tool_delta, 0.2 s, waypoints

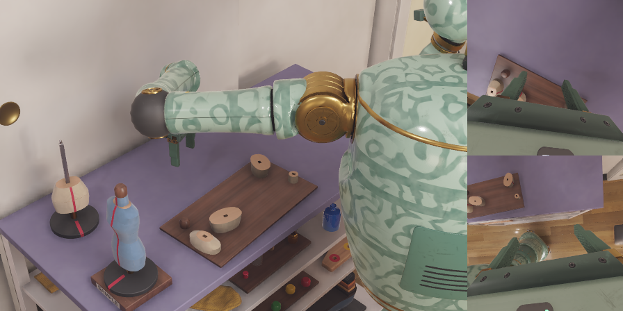R 419 850 1402, -30 92 24, 62 0 78, 110. L -121 1043 1390, -1 100 1, 40 0 92, 70. Base. Camera 1173, 0 60 80, 100 0 0

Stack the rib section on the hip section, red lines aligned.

R500500500500500500500 L474527503500489517500 B500500500
